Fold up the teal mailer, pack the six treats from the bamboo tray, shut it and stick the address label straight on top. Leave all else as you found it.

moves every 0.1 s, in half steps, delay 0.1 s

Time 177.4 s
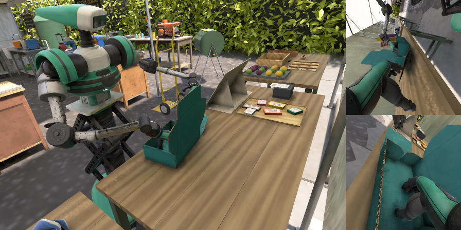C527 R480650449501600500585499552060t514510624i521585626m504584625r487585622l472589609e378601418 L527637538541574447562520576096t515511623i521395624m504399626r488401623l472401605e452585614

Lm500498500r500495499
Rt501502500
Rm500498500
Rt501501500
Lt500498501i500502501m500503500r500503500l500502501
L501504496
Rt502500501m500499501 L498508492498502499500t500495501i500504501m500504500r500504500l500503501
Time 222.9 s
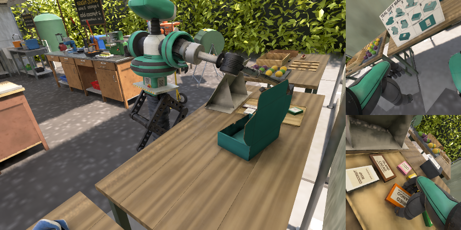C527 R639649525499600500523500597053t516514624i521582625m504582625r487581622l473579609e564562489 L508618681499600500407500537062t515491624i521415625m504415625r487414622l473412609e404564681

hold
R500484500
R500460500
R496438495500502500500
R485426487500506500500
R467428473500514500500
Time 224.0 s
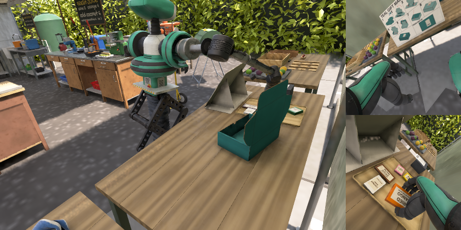C527 R623626511500600500546500589053t515514624i521582625m504582625r487582622l473579609e546539470 L508618681499600500407500537062t515491624i521415625m504415625r487414622l473412609e404564681

R435482428500528500500e421460471
R439486423500526500500e415480472
R440494421502524501500e416494475
R442500418501524503500e418504479
R445500417501522503500
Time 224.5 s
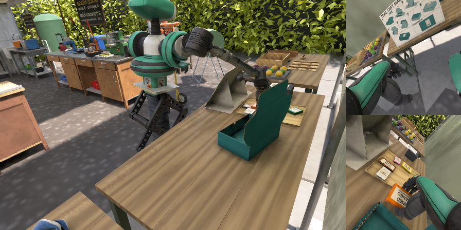C527 R604622488500600500569500572053t515514624i521582625m504582625r487582622l473579609e518530461 L508618681500600500407500537062t515491624i521415625m504415625r487414622l473412609e404564681

R444502419499522502500
R445500417500522500500
R445500417500522500500
R457500435500518500500
R480500469
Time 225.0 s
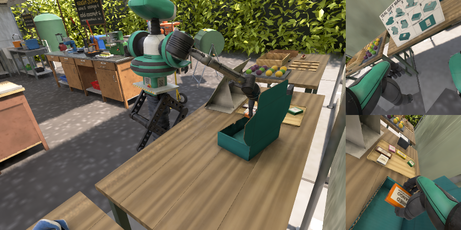C527 R590623468500600500582500558053t515514624i521582625m504582625r487581622l473579609e503530460 L508618681499600500407500537062t515491624i521415625m504415625r487414622l473412609e404564681

R497500493499502502500
R502500501
hold
hold
hold
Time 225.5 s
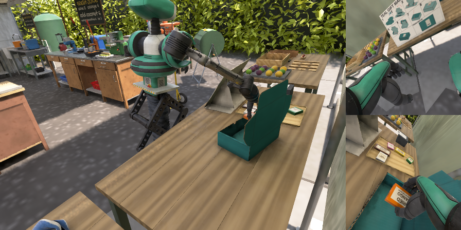C527 R589623466500600500583500556053t515514624i521582625m504582625r487581622l473579609e500530460 L508618681499600500407500537062t515491624i521415625m504415625r487414622l473412609e404564681

R500496500
hold
hold
hold
R503532499t498514498r501497499
R504562498
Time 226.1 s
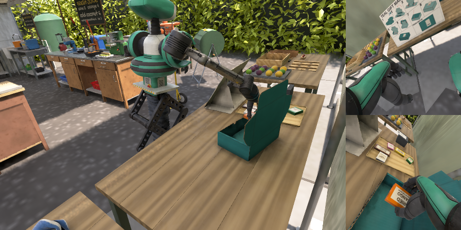C527 R589622466500600500583500556053t515514624i521582625m504582625r487581622l473579609e500530460 L508618681499600500407500537062t515491624i521415625m504415625r487414622l473412609e404564681

R505574496500498500500e527542492
R505572496e526542493
R504570498e522546496
R504562498e521544497
R501546498e513534499
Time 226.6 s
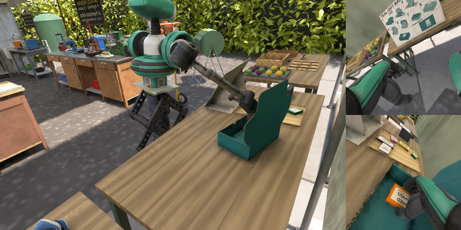C527 R590641465499600500582500557053t514514624i521582625m504582625r488582621l473579609e507542458 L508618681499600500407500537062t515491624i521415625m504415625r487414622l473412609e404564681

R500530500e503526499
hold
R500502500t500514498m501496500
hold
hold
R500500500t500511499i500495500m500496500r500498500
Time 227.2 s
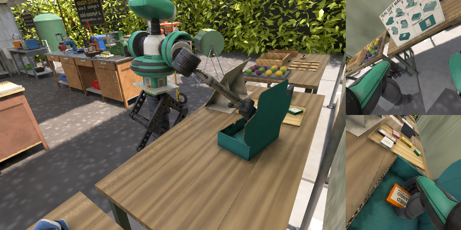C527 R590649465500600500582500557054t515514624i521582625m504582626r488582621l473579609e508548458 L508618681499600500407500537062t515491624i521415625m504415625r487414622l473412609e404564681

Rt500504500i500498500m500499500r500499500
Rt500499500i500501500m500501500r500501500l500501500
Rt500499500i500501500r500501500l500502500
Rt500499500i500502500m500502500r500502500l500503500
Rt500499500
Rt500498500i500503500m500503500r500503500l500502500
Rt500497500i500502500l500503500
Rt500496500r500502500l500505500
Rl500505500
Rt500497500i500502500m500501500r500502500l500504499
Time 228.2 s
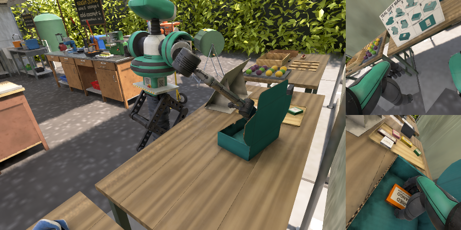C527 R590649465500600500582500557064t515508624i521586625m504587626r488586621l473587609e508548458 L508618681499600500407500537062t515491624i521415625m504415625r487414622l473412609e404565681

Rt500497500i500503500m500502500r500503500l500503499
hold
hold
R500494500
R500474500
R500448500
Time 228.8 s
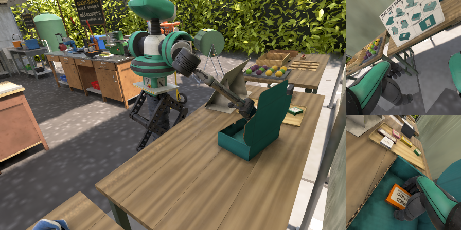C527 R590648465500600500582500557069t515505624i521589625m504588626r488589621l473588610e508546458 L508618681499600500407500537062t515491624i521415625m504415625r487414622l473412609e404565681

R498422499
R501406503
R510408517500498500500
R523422535e504448508
R539454557502496501500e532462507
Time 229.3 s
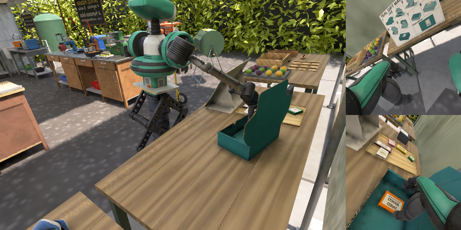C527 R592626467500600499582500557069t515505624i521589625m504588626r488589621l473588610e504532460 L508618681500600500407500537062t515491624i521415625m504415625r487414622l473412609e404564681

R550484577502494501500e553478507
R556498586500494500500e564486509
R557498587500494500500e567488511
R556498586500494500500e570492514
R556500586501494498500m500501500r500501500l499504499e573498518
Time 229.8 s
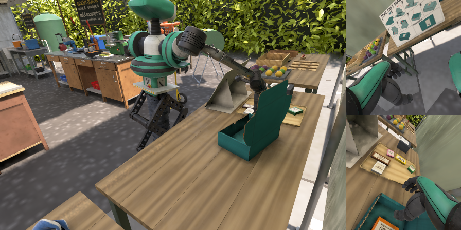C527 R606622489499600500579501561069t515505624i521589625m504588626r488589621l473588610e521527462 L508618681499600500407499537062t515491624i521415625m504415625r487414622l473412609e404564681

R558502582501494498500
R561504582t500499500i500501500m500501500
R565508580498496499500
R566512578498494499500t500498500i500501500m500502500r500501500l500501500
R567514576501494498500
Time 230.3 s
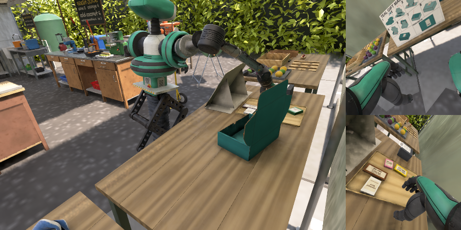C527 R621623509499600500576501565070t515504624i521590625m504589626r488590621l473592608e538529468 L508618681499600500407500537062t515491624i521415625m504415625r487414622l473412609e404564681

R569514573501496498500i500502500r500502500l500502499
R570516571499496497500
R569516573499496497500t500498500m500501500r500502500
R569516573498496499500
R570516571498496499500i500501500m500502500l499504499
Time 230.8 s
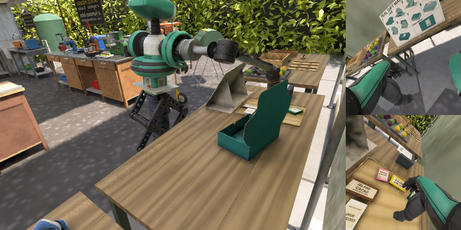C527 R640628529499600500573500568074t515503624i521592625m504591626r487592621l473591609e555546476 L508618681499600500407500537062t515491624i521415625m504415625r487414622l473412609e404564681

R570514571499496497500r500501500
R565514568499496497500
R541508542499496497500
R514500514
hold
